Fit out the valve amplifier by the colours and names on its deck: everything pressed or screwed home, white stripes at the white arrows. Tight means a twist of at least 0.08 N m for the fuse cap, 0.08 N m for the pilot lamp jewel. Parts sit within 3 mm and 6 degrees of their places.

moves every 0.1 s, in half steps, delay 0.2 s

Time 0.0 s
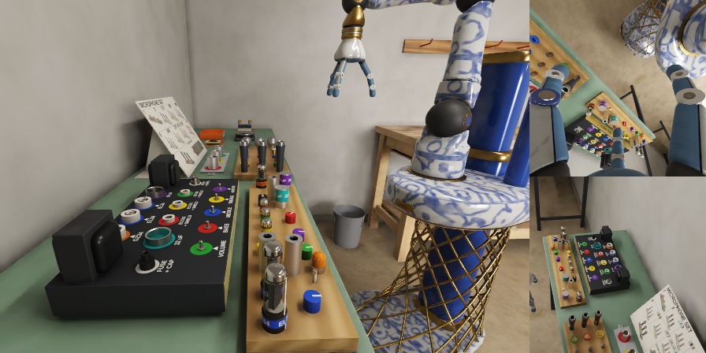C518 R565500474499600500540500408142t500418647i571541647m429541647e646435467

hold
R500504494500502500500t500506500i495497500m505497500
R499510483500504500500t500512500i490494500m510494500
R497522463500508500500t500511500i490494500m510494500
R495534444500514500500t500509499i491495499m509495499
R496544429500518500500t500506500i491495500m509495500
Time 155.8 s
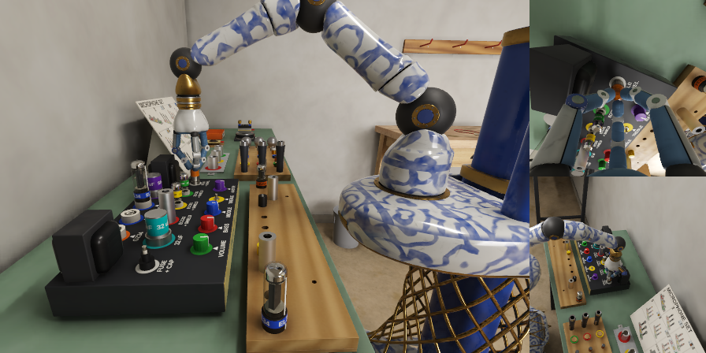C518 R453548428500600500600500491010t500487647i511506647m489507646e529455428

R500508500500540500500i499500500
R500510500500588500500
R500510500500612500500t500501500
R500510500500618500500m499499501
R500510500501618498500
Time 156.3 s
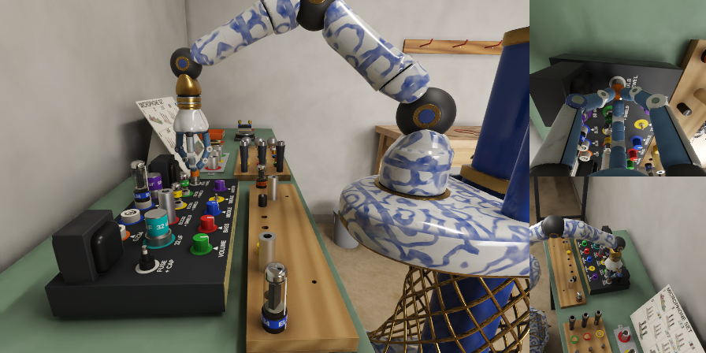C518 R453548428499600500587501451009t500487647i511506647m490507646e529454426

R500510500501620498500
R500510500503620499500
R500510500503620499500
R500510500500620500500
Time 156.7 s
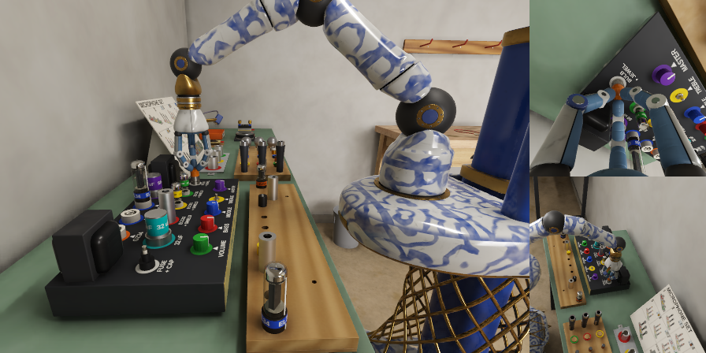C518 R453548428500600500518500402009t500488647i511506647m490507646e528453420

R500510500500620500500
R500510500501620498500i498501499m498498501
R500510500501618498500
R500510500500620500500
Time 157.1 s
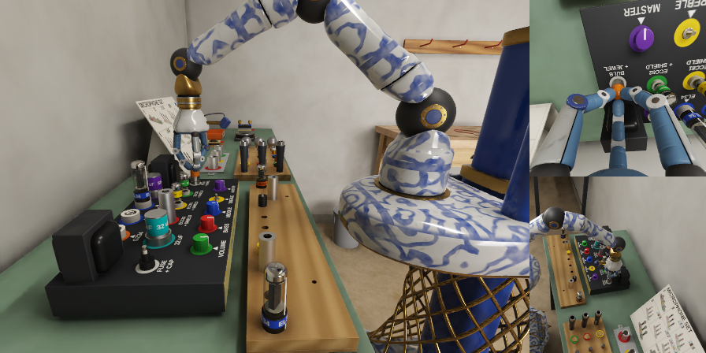C518 R453548428500600500428500431009t500487647i511506647m490507646e527453413

R500510500500618500500m497498502
R500510500501618498500
R500510500501620498500i497501500
R500510500500622500500
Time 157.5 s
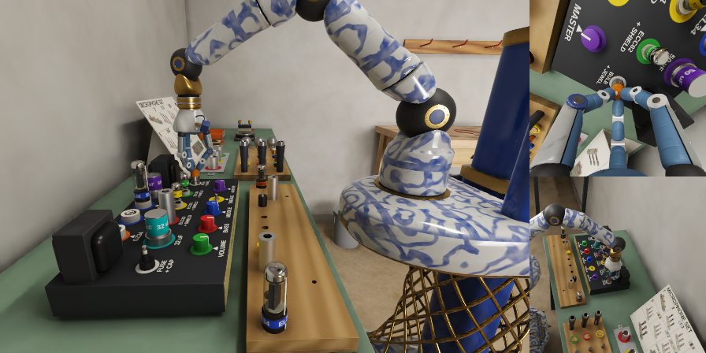C518 R453548428499600500400499501009t500487647i512506646m490506646e526453409

R500510500500620500500t500501499
R500510500501618498500m496499501
R500510500501620498500
R500510500502620501500
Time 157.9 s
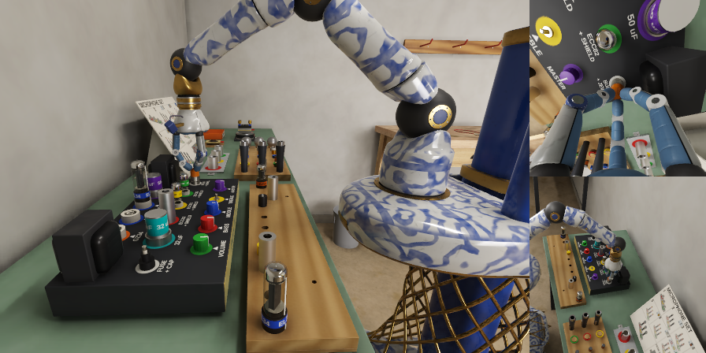C518 R453548428500600500438500578009t500487647i511506647m490506647e524454403

R503510499502622501500
R501508498500622500500
R500508500500620500500t500502500m496500502
R500508500502618501500
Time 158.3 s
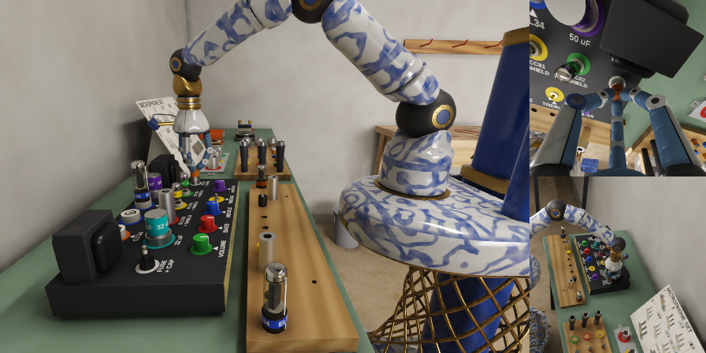C518 R453548428500600500522500598009t500487646i510506646m489505646e523456397

R501508498502620501500i499501500m497501502
R500508500500618500500t500503499
R498508499500618500500i500501500m498501502
R498508499500620500500
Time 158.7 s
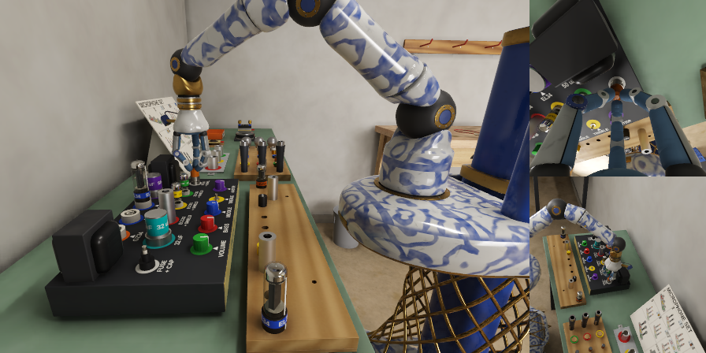C518 R453548428500600500594500535009t500487647i510507646m488505647e521460391

R500508500502616501500
R500508500503580499500i501499501m499501501
R498508499501532498500
R498508499500508500500
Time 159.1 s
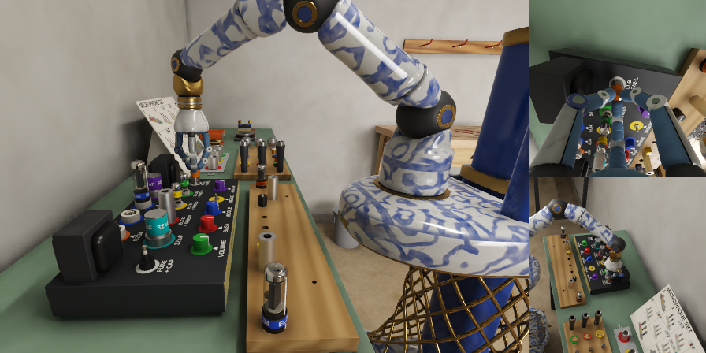C518 R453548428500600500593500464009t500488646i510507646m488506647e520462387

hold
Rt500501500i501499500m499500501
R500500500m500500501
R500492500500498500500
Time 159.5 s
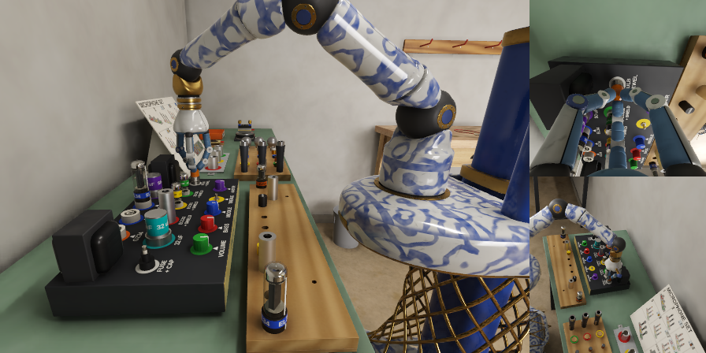C518 R453548428500600500591500458009t500488646i510507647m488507647e519463386

R498492499500460500500i501499500
R498494499500414500500m501500500e505490510
R498498499500388500500t500499500m501500499
R499498497499382502500i500501500
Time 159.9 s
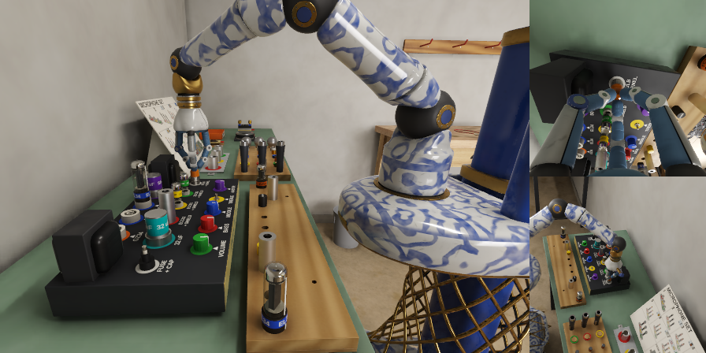C518 R453547428500600500597500477009t500489646i511506647m488507648e520462387

R500498500499384502500
R502498501500384500500
R500500500498384499500
R498500499498382499500
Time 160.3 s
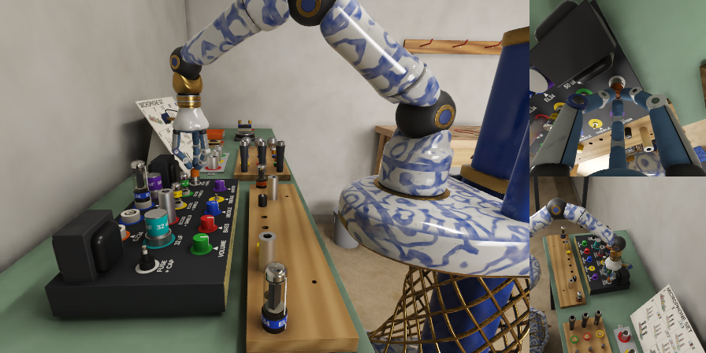C518 R453547428500600500580500560009t500488647i511506647m489506647e522459391

R500500500500382500500
R500498500500382500500
R500498500498384499500
R500500500498384499500
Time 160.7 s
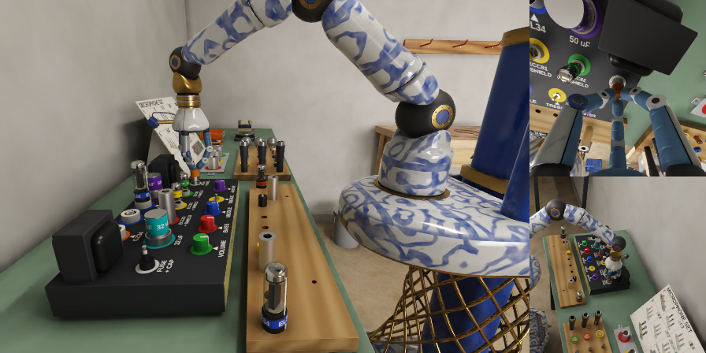C518 R453547428500600501503499600009t500488647i511507647m489506647e523456397

R500500500498386499500
R500500500498384499500
R500500500500382500500
R500500500500382500500e505496518
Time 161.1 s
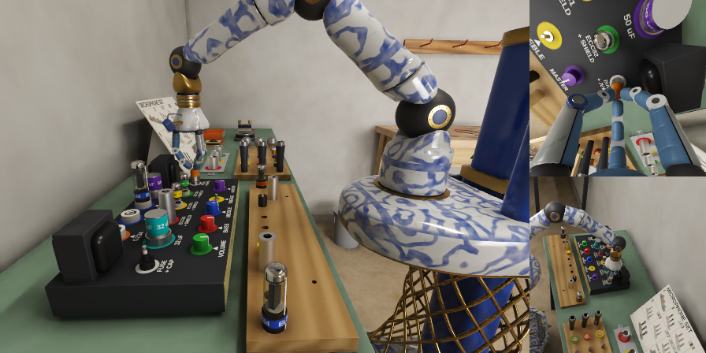C518 R453547428500600500425500566009t500488647i511507647m489506647e525454403

R500498500498382499500
R500500500498384499500
R502500501500384500500
R503500499500384500500
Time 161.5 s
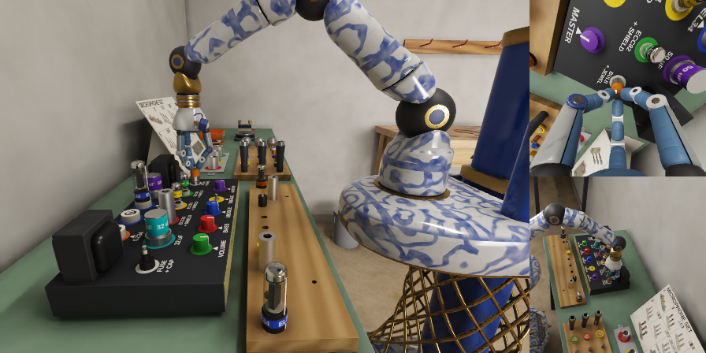C518 R453547428500600500401500484009t500488647i511507647m489506647e526453408

R500500500499384497500
R499500502499384497500
R500500500498382499500
R501498498500382500500
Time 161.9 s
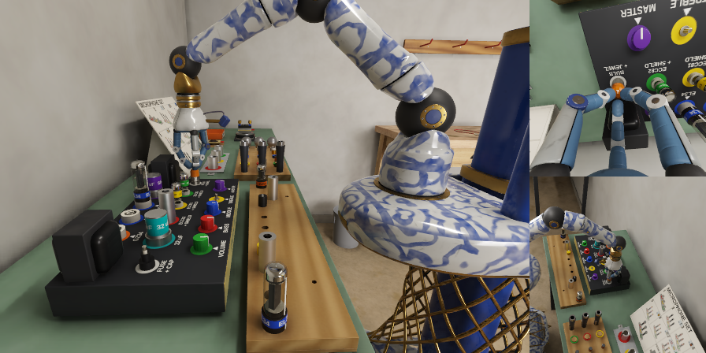C518 R453547428500600500459500409009t500488647i511507647m489506647e527453416

R500500500500382500500
R500500500498384499500
R500500500498384499500
R500500500500384500500
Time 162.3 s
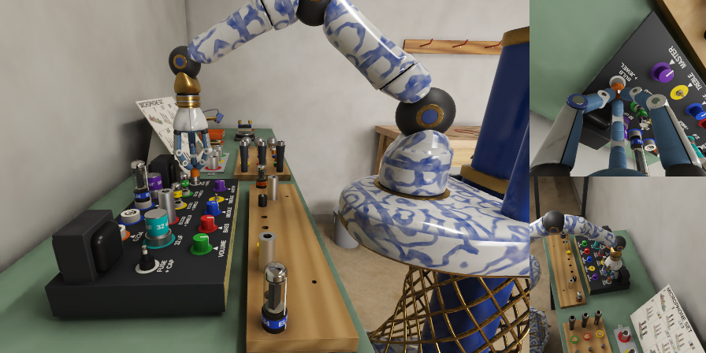C518 R453547428500600500546500411009t500488647i511507647m489506647e528453422

R500500500500384500500
R500500500498388499500
R500508500498422499500
R500516500500468500500e498512520
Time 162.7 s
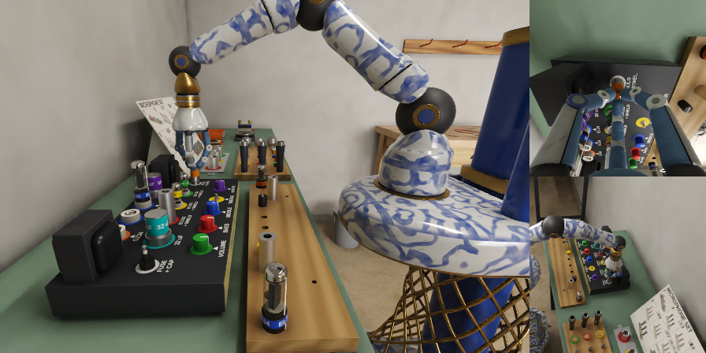C518 R453547428500600500597500477009t500488647i511507647m489506647e529455428

R500514500
hold
hold
R500510500500550500500
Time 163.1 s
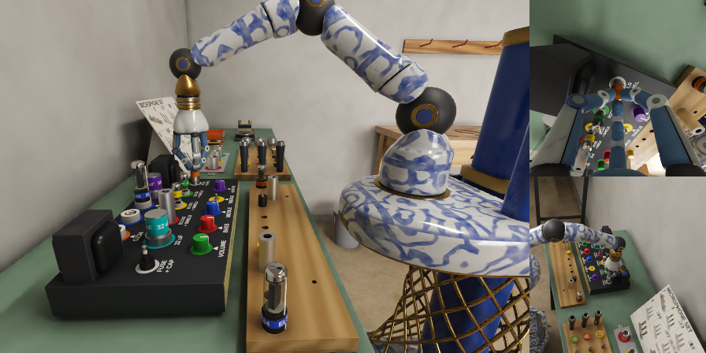C518 R453548428500600500600500492009t500488646i511506646m489506647e529456430

R500510500500600500500m501500500
R500510500500618500500i500500501
R500510500500620500500
R500512500500622500500
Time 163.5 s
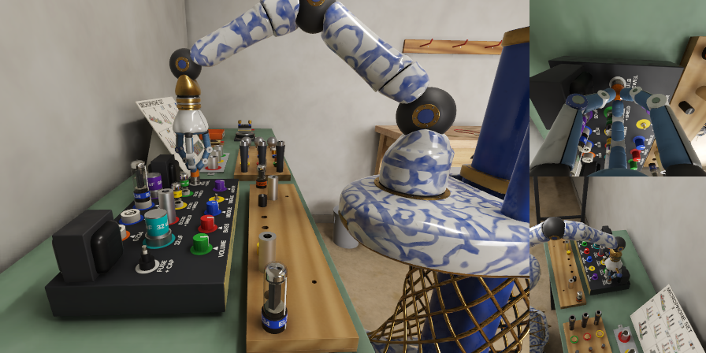C518 R453548428500600500586500448009t500488646i511506646m489506647e529455428

R500512500502620501500
R500512500502620501500t500499501i499501501
R500512500500620500500
R499512502500620500500
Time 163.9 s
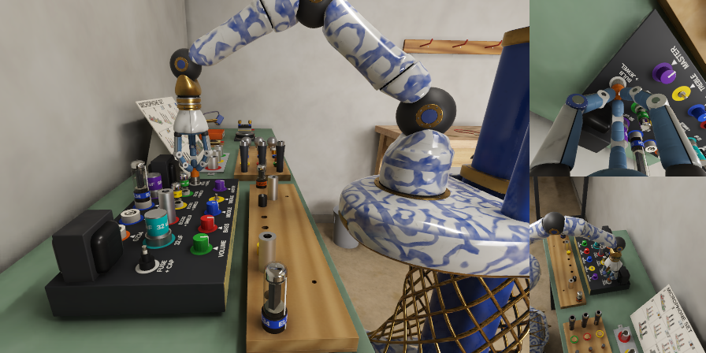C518 R453548428500600500514500401009t500488647i511506646m489506647e528454422

R499512502500620500500
R499512502500622500500
R499512502501620498500i499502501
R500512500501620498500
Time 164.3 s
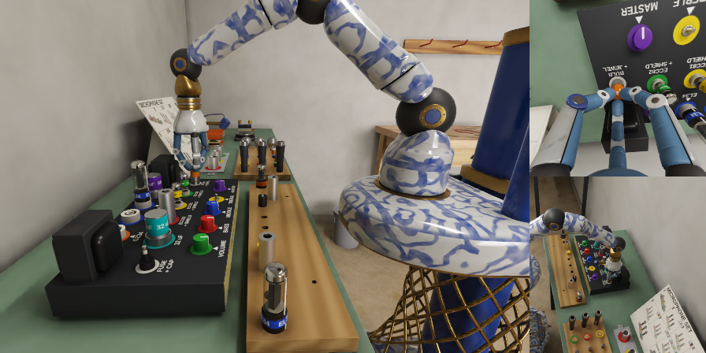C518 R453548428499600500432499427009t500487647i511506647m489506647e527453416

R500512500502622501500t500500499
R500512500502620501500
R499512502500620500500
R499512502500620500500
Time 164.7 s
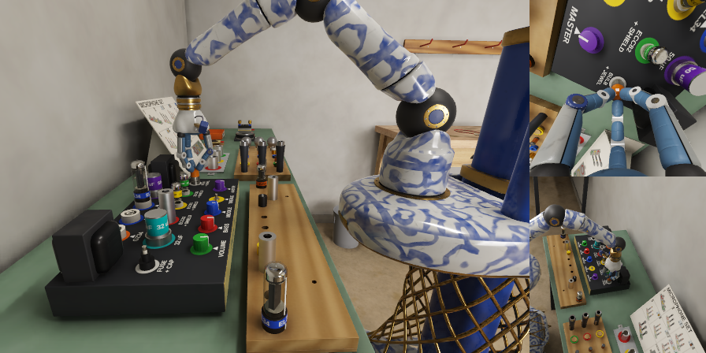C518 R453548428500600500401500517009t500487646i511506647m489506647e526453409

R499512502501622498500t500500501
R500512500501622498500t500501501i499503501
R500512500503620499500
R500512500503620499500
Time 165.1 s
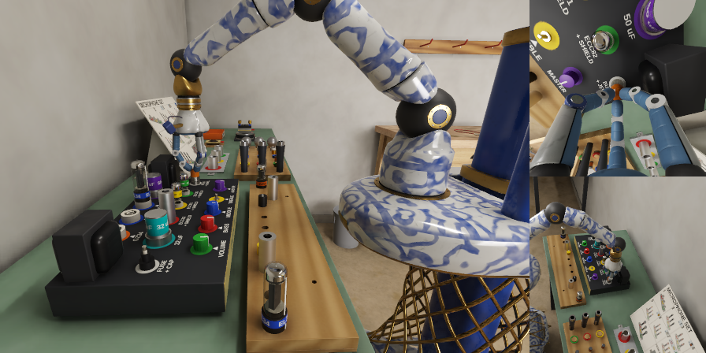C518 R453549428500600500451500587009t500487647i511506646m489506647e524454403

R499512502500620500500
R499512502500622500500
R500512500500620500500
R500512500503620499500
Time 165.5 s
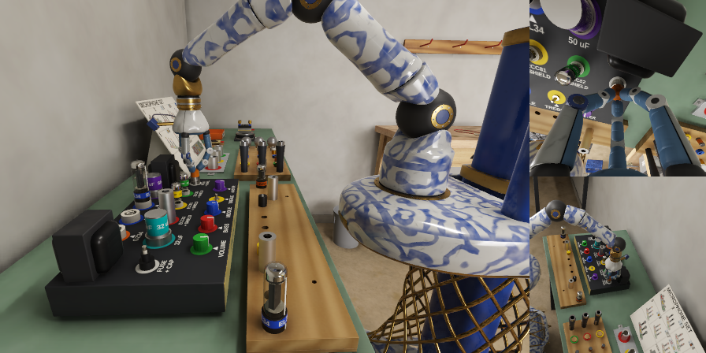C518 R453549428500600500525500597009t500488647i510506647m488506647e523456399

R500512500503622499500
R500512500500622500500
R499512502500620500500i500502501e487524468
R498512499500620500500t500500499m502500499
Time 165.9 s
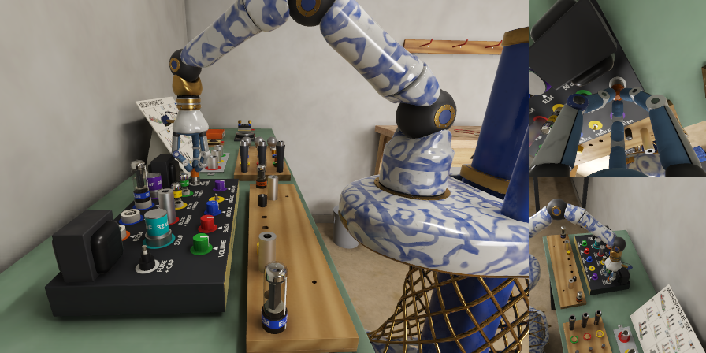C518 R453549428500600500591500542009t500488647i511506647m489507647e521458393

R498512499501612498500
R498512499500572500500
R498512499500528500500
hold
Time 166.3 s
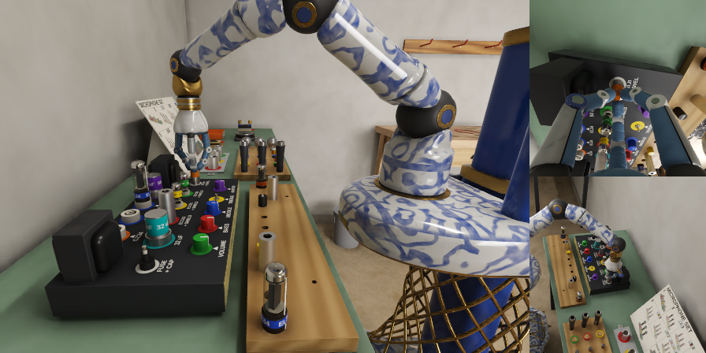C518 R453549428500600500593500463010t500488646i511507647m489507646e519462387

Rm503499500
R498510499t500503498i494497497m505497497
R500502500t500504498i492496496m507496497
R500494500500494500500
R499492502500452500500
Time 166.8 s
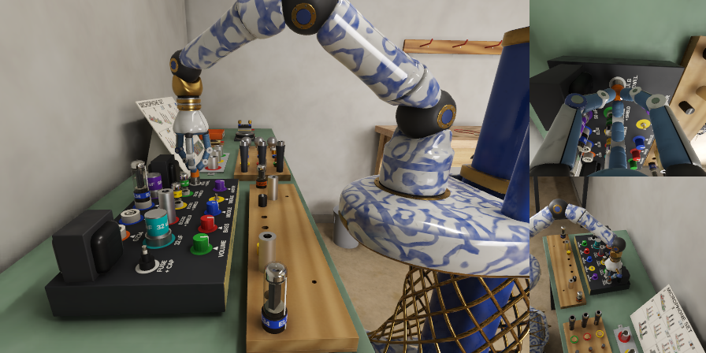C518 R453549428500600500591500458009t500488645i511506646m489506646e519463387

R497494501499408502500m505497497
R497498501499388502500
R500500500500384500500t500496502i505502502m497502502
R500500500500382500500
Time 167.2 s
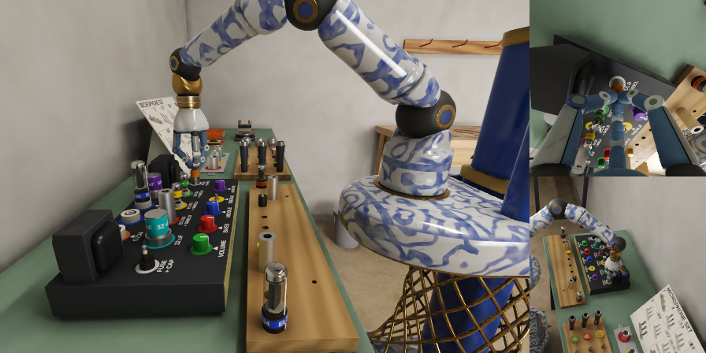C518 R453548428500600500600500503001t500491644i506504644m492504644e520461389

R500500500498382499500
R500498500498382499500t500499501
R500498500497382501500
R500500500499382502500
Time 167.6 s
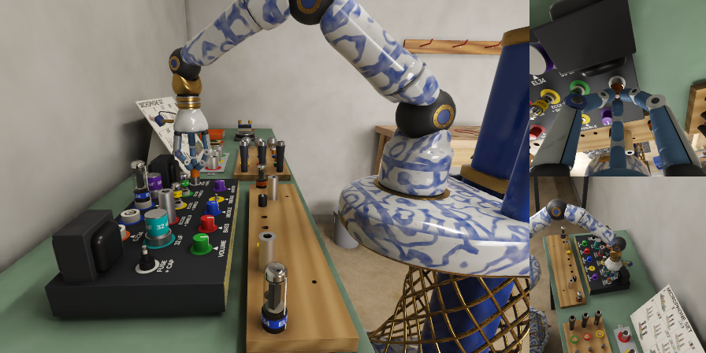C518 R453548428500600500552500585009t500487646i510506646m489506647e522457396

R500500500500386500500
R500500500498384499500
R500500500498384499500
R500500500500382500500
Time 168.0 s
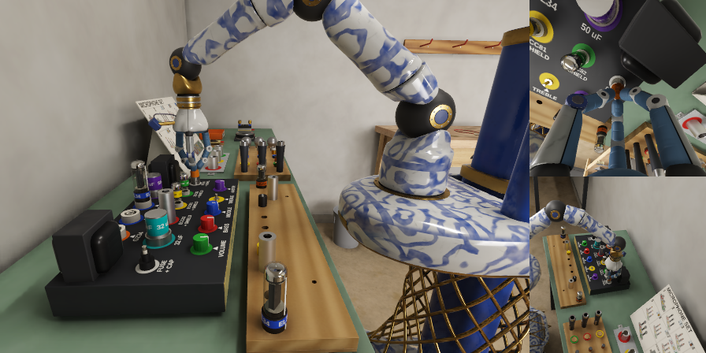C518 R453548428500600500478500597009t500487647i511506646m489506647e524455400

R500500500500384500500
R500500500498384499500
R502498501498384499500e504498520
R500498500500382500500
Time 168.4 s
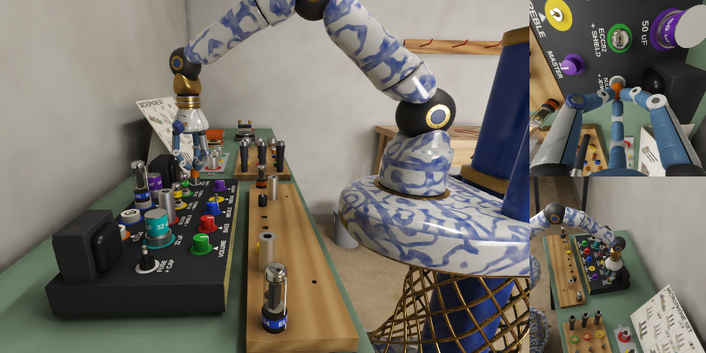C518 R453548428500600500410500545009t500487647i511506646m489506647e525453406

R501500498500384500500
R500500500499384497500
R500500500499382497500
R500500500500384500500
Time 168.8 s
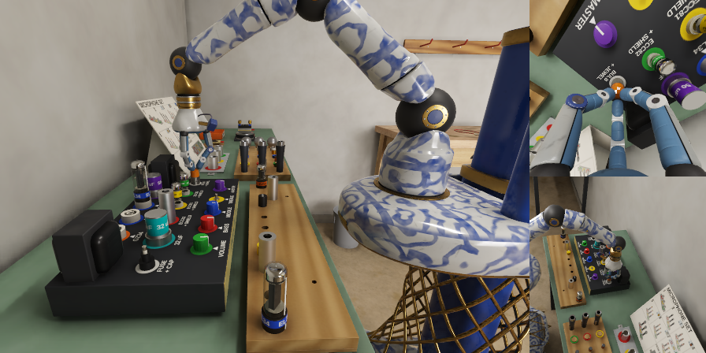C518 R453547428500600500409500459009t500487647i511506646m489506647e527452411

R500500500500384500500
R500500500498384499500
R500500500498382499500
R502498501500382500500
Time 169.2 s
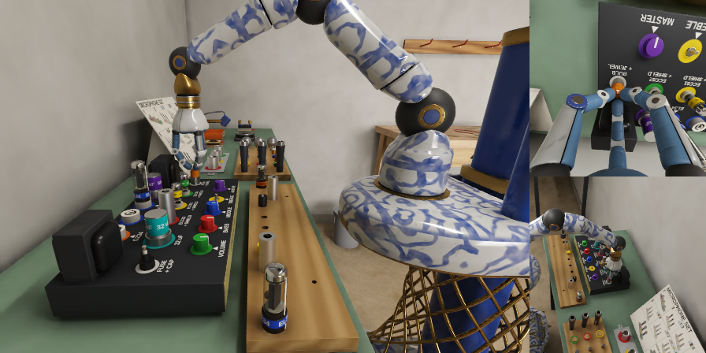C518 R453548428500600500485500401009t500487647i511506646m489506647e528453419

R502500501500384500500
R500500500498384499500
R500500500498384499500
R500500500500384500500
